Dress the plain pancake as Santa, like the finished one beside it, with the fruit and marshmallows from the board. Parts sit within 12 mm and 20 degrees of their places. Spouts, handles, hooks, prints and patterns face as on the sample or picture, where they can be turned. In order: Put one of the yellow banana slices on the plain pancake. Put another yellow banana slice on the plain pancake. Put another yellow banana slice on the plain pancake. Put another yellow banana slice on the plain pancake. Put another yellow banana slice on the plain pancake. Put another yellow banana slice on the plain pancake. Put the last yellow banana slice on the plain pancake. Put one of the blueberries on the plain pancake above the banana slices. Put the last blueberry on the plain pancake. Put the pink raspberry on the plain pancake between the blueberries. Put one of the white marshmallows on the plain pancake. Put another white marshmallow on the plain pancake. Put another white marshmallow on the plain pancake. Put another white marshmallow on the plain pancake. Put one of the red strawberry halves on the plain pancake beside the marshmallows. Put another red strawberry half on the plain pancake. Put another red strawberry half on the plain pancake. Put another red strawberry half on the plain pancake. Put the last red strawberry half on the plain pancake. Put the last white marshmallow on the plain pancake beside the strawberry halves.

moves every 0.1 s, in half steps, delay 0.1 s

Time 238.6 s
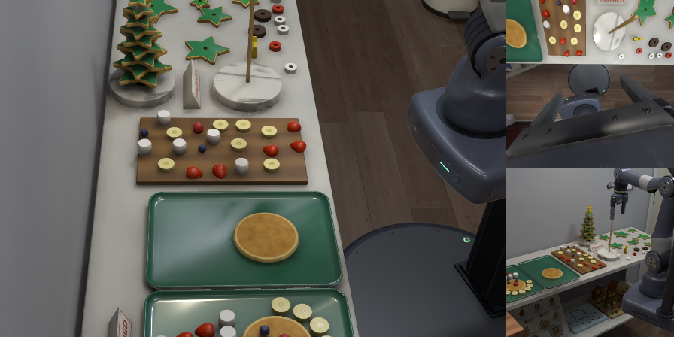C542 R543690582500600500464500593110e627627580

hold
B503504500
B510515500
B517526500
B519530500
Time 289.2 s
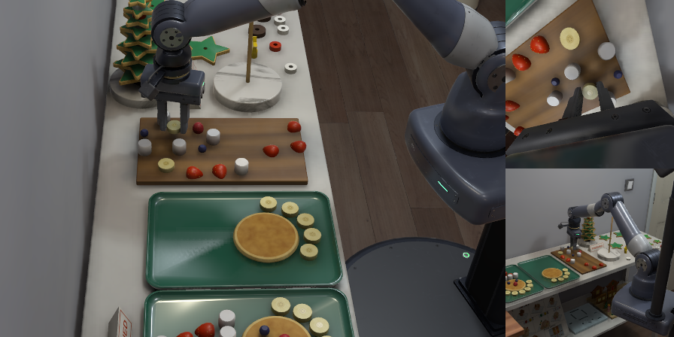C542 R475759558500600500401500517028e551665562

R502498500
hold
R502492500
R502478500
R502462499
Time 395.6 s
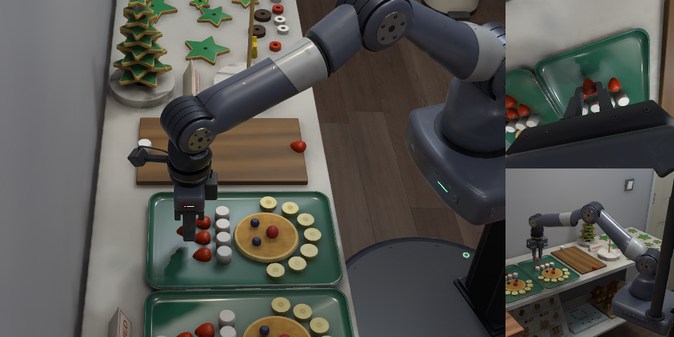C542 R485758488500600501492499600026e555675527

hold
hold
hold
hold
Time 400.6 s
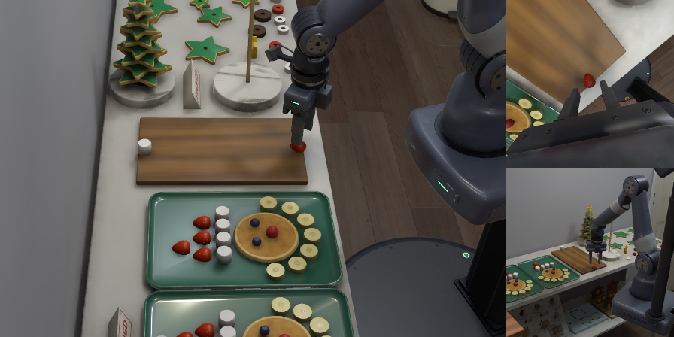C542 R536757553500600500543500590040e590634561

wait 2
R500512500
R500526500500502500500
R502530500
R502526500
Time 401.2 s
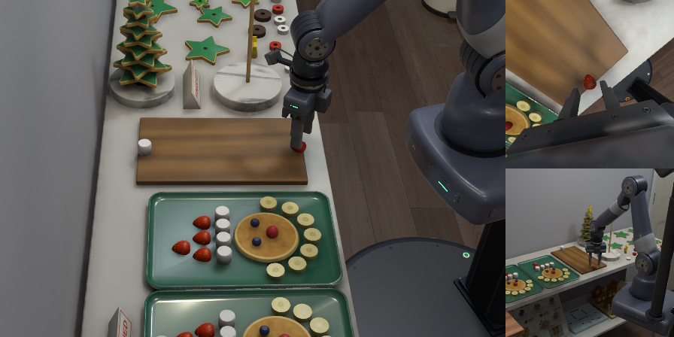C542 R536761553500600500544500590040e586636560

R502518500
R500510500
R500504500
hold
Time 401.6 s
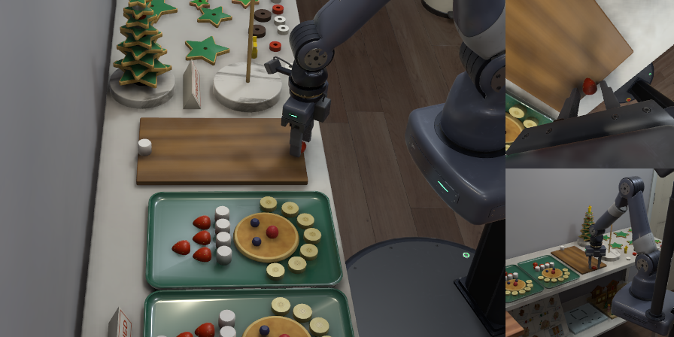C542 R536764553500600500544500590040e584637560

R502500500500500500485
hold
hold
hold
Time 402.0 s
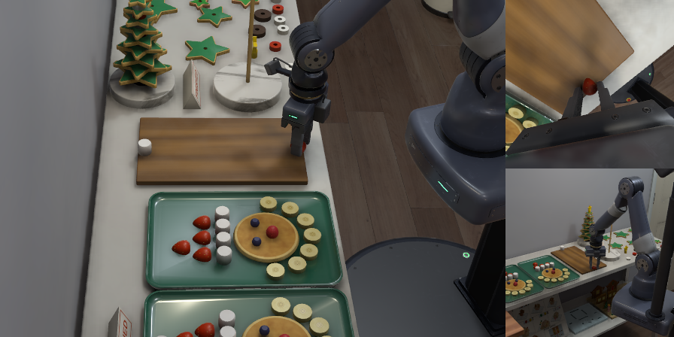C542 R536764553500600500544500590027e584637560

hold
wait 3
R500482502
R500464500
R495454495500494500500
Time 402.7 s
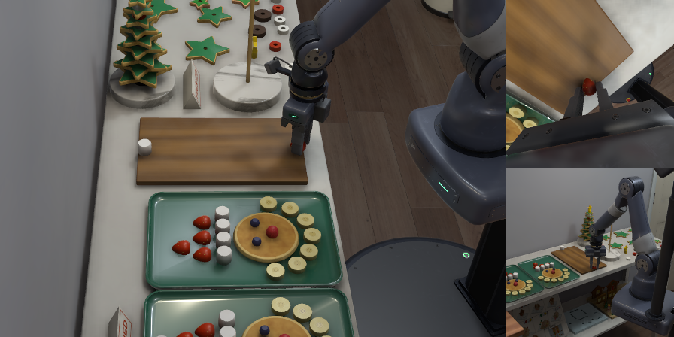C542 R536762553500600500544500590026e587636560

R487456486500490500500
R469464469500486500500
R454476453500484500500
R443488440500482500500
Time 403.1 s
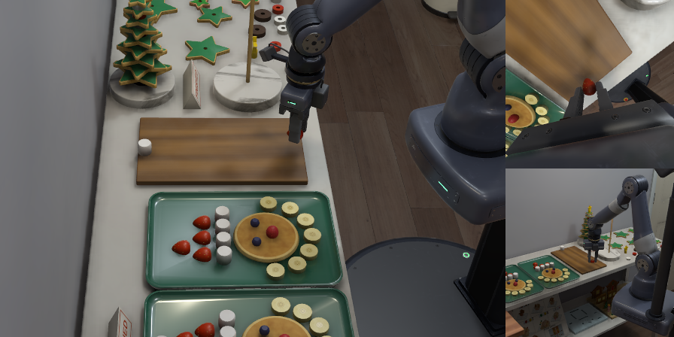C542 R531753548500600500536500593026e588635558

R436498434500482500500
R433502431500484500500
R431500429500484500500
R433500431500484502500
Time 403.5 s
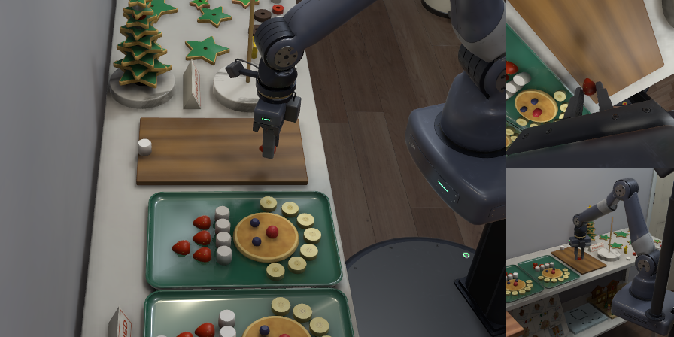C542 R517753533500600501524499597026e578642551

R433500431498482501500
R433500431498482500500
R433502431500484500500
R433510431500484502500
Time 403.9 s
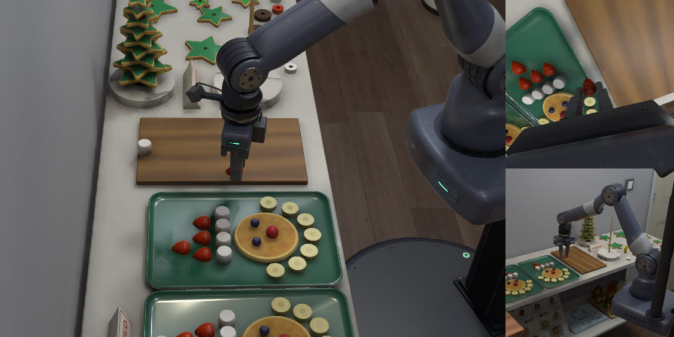C542 R502752517501600500511499599026e567652542

R435518432500482502500
R440520437500482502500
R448518445498484501500
R460514461498486500500
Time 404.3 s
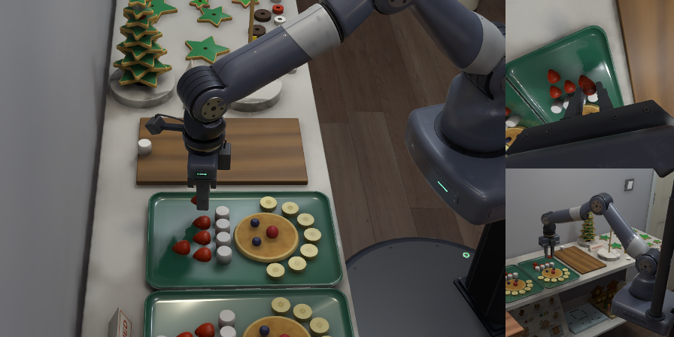C542 R488756502500600501497499600026e557666534

R475512475500488500500
R490506489500492502500
hold
R501498502
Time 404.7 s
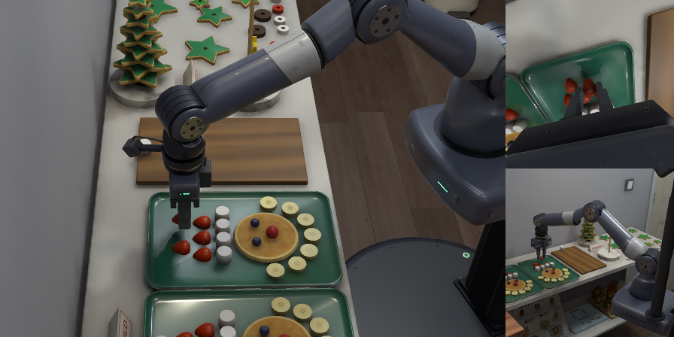C542 R483759497500600500490500599026e555671532

hold
R500500502
R501510502
R501522502
R502526500
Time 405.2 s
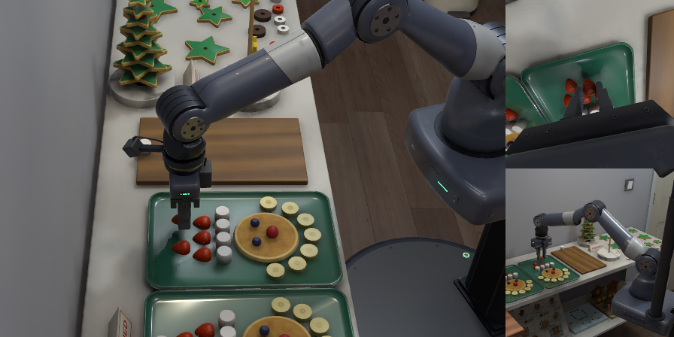C542 R483760498500600500490500600026e554672532

R501524502
R501516502
R501510502500500500505
hold
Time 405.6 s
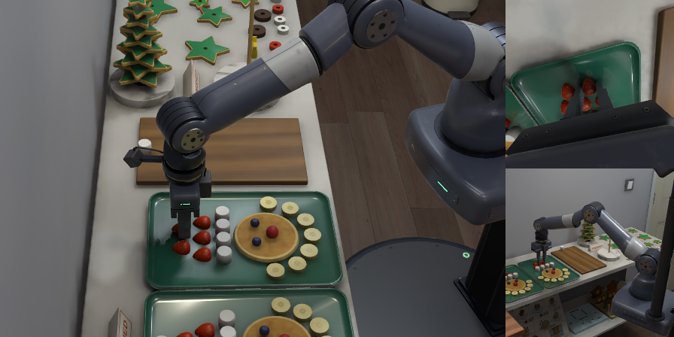C542 R483765498500600500490500600026e553674531

hold
hold
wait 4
R503498503
hold
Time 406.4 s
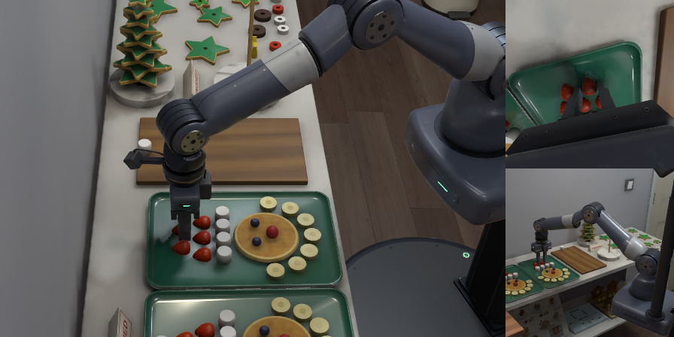C542 R483766498500600500490500600031e553674531

hold
hold
R501480502
R500462502
R498452510
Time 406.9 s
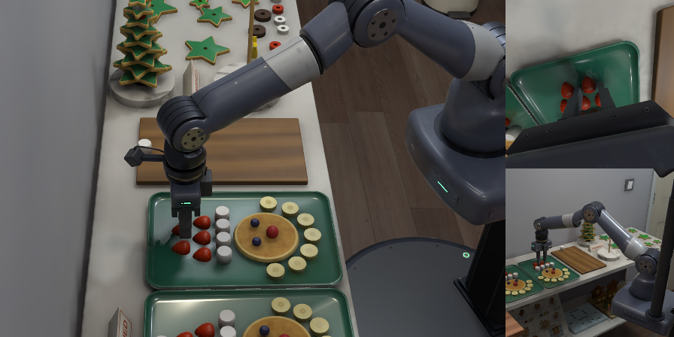C542 R483762498500600500490500600031e554672532

R493454519500500500507
R484458539
R474464560
R470478577
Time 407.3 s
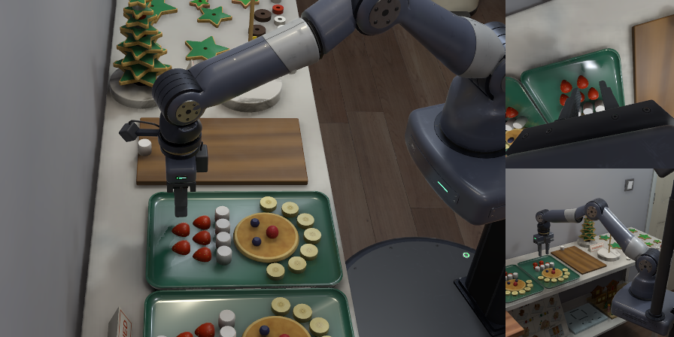C542 R480753506500600500490500599038e554669537

R466492584
R463498590
R463500590
R465500590
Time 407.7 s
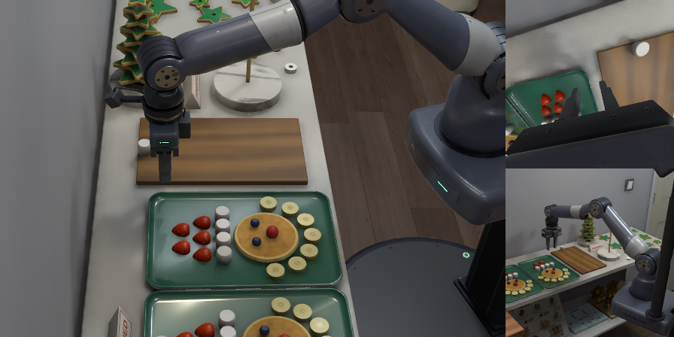C542 R472752525500600500490500599038e550670546

R466500586
R469506581
R472514571
R481514551
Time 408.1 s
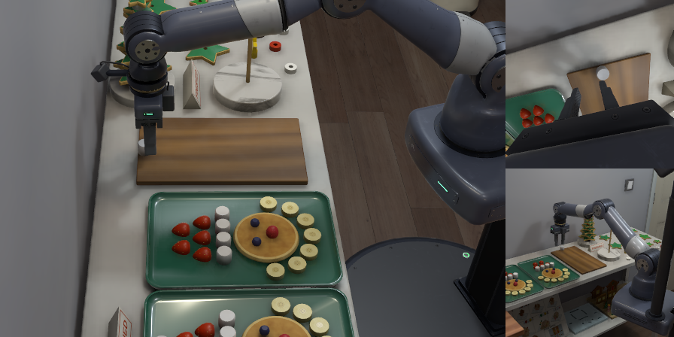C542 R464754542500600500490500599038e545675554

R490512531
R494506515
hold
R502498500
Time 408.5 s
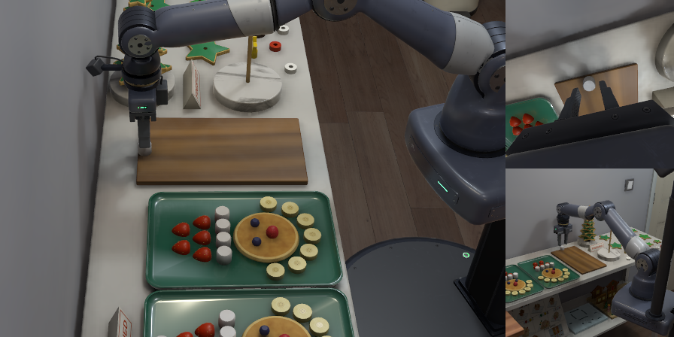C542 R462756547500600500490500599038e544678556

hold
hold
hold
R502510500
R502522499
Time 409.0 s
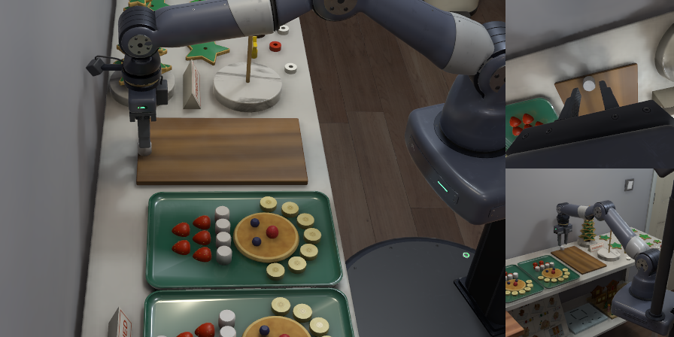C542 R462756547500600501490499600038e544678556

R502524499
R502520500
R502516500
R502510500498500500500
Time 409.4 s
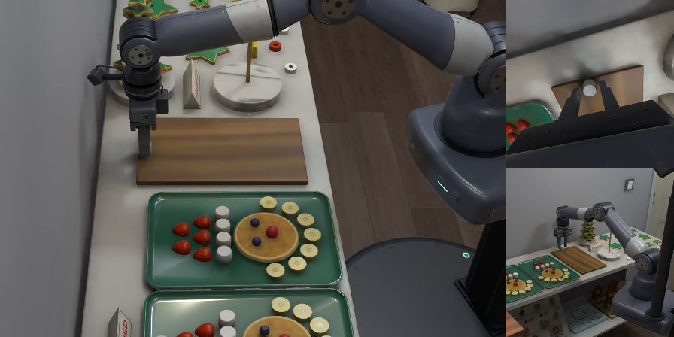C542 R462761546500600501490499600038e543679556

hold
R501500502
R502498500500500500485
R502498500
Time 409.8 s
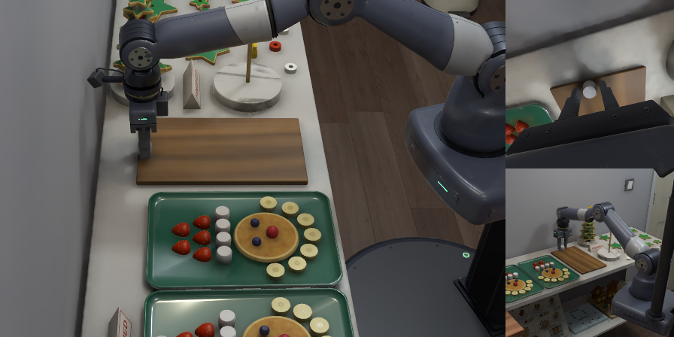C542 R462762546500600500490500599034e542680556

hold
hold
hold
hold
hold
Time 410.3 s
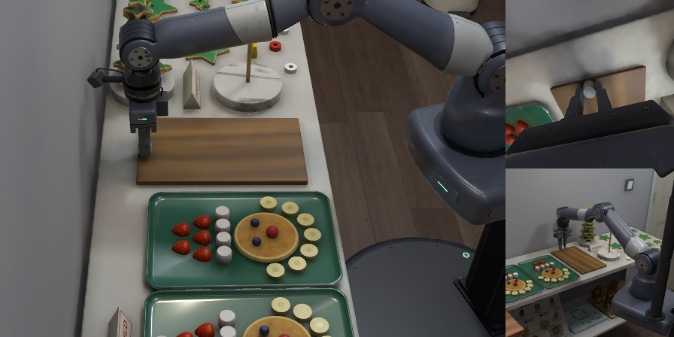C542 R462762546500600500490500599023e542680556

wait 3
R502482500
R502466500
R502472500
R500488500
hold
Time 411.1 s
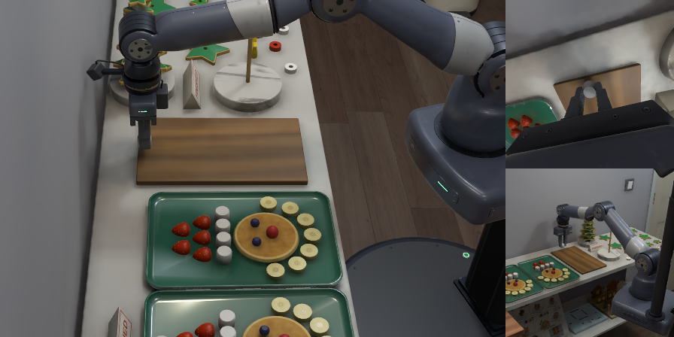C542 R462757546500600500490500599023e543678556

hold
R502480500
R502462500
R502452492
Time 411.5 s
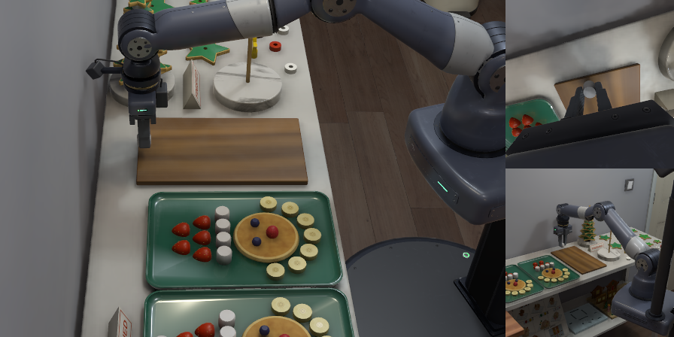C542 R462754546500600500490500599023e544677556

R507456481
R511464457
R517474434
R521486417
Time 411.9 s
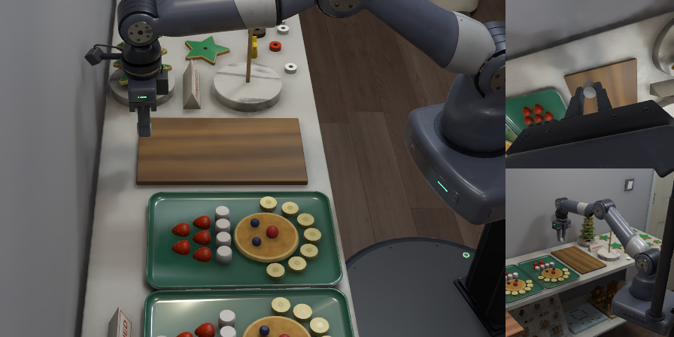C542 R464746539500600500490500600023e546674552

R523496409
R525500403
R525504403
R525528403
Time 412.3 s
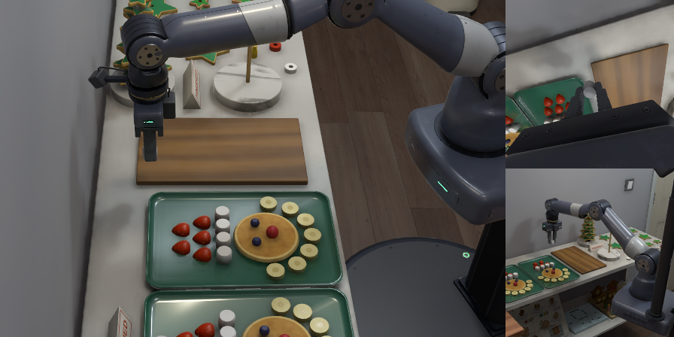C542 R469745519500600500490500600023e549675541

R524552407
R520544414
R519524424
R516514446
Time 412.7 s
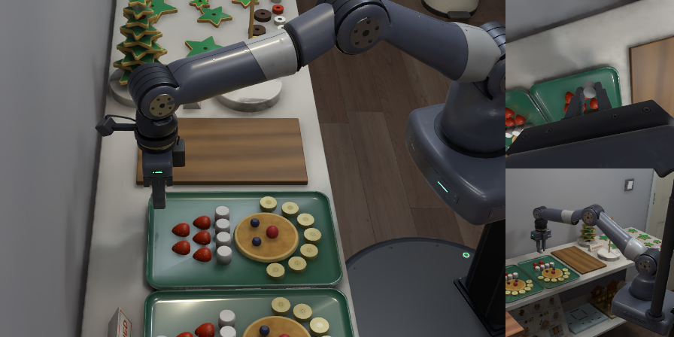C542 R473754499500600500490500600023e549681531

R511512466
R503506486
hold
R501498502
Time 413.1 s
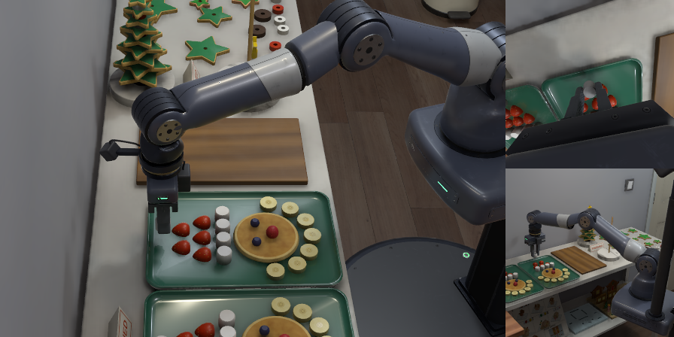C542 R475756492500600500490500599023e549683529

R501498502
R501500502
R501510502
R501522504
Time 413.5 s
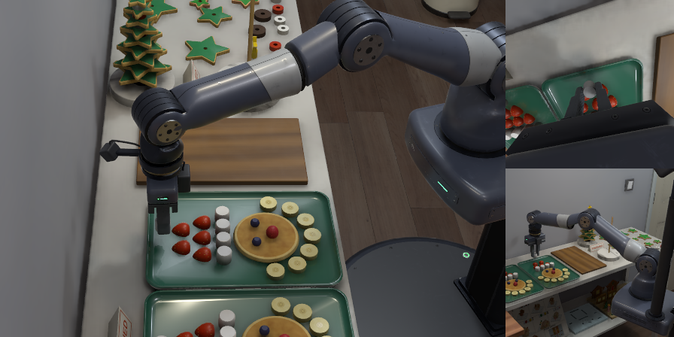C542 R475757492500600500490500599023e549683529

R501526502
R500524502
R501518502
R501510502500500502510
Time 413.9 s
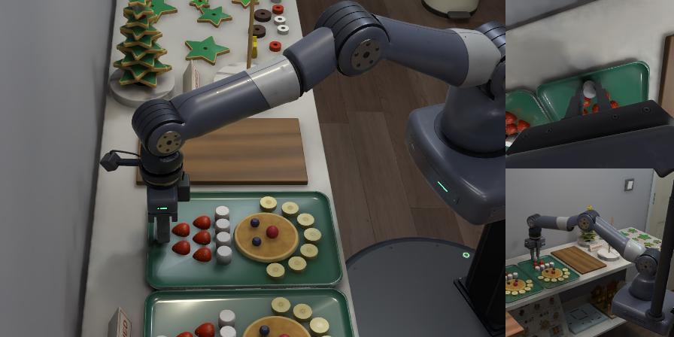C542 R475763492500600500490500599023e548685528

hold
hold
hold
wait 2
R501490502
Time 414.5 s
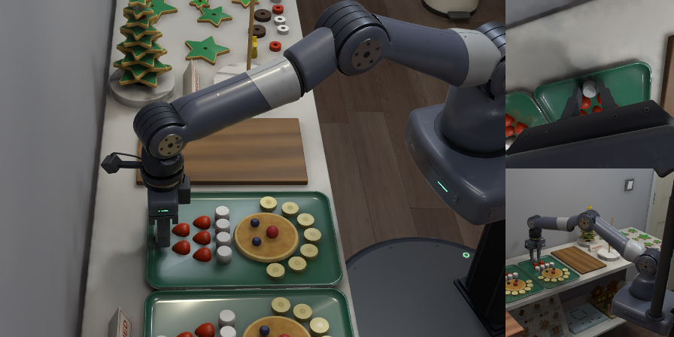C542 R475763492500600500490500599033e549685528

R504476501500500500537
R510452502
R518428503
R532412502
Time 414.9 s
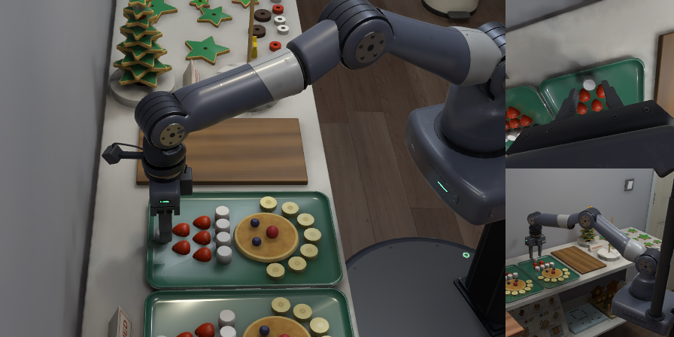C542 R477754492499600500490500599055e551679529

R545408503
R553408503
R559416505
R569420505
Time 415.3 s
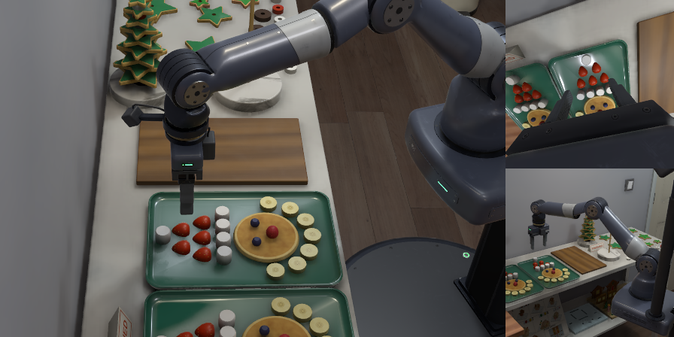C542 R488734493499600500490500599070e561662532

R573428506
R575442505
R567458505
R552474505
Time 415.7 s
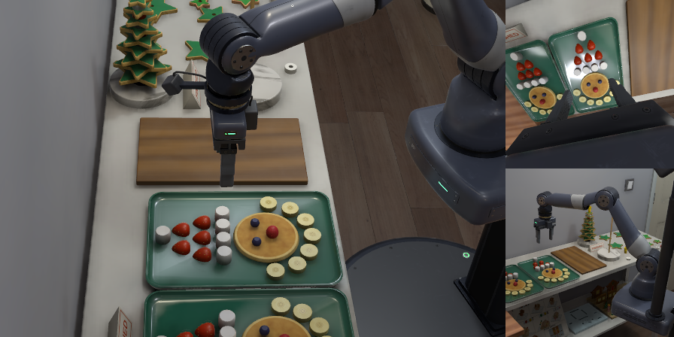C542 R503722493499600500490500600070e575648536

R534486503
R516494502
hold
R501498502
